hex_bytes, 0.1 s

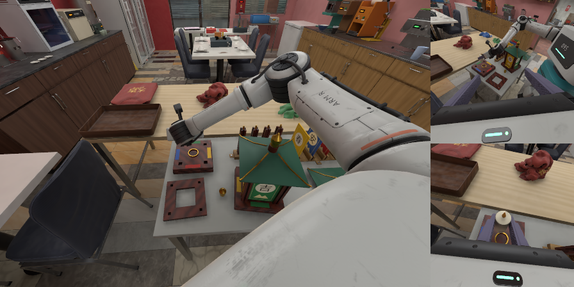R -125 460 523, -11 67 74, 99 1 14, 36. L -383 169 86, 73 44 52, 66 -29 -69, 128. Base. Head -32 45. Camera 605, 0 71 71, 100 0 0

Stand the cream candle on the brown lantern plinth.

78B82680D7C07FA81BCB8800800800800800800000800800800800800
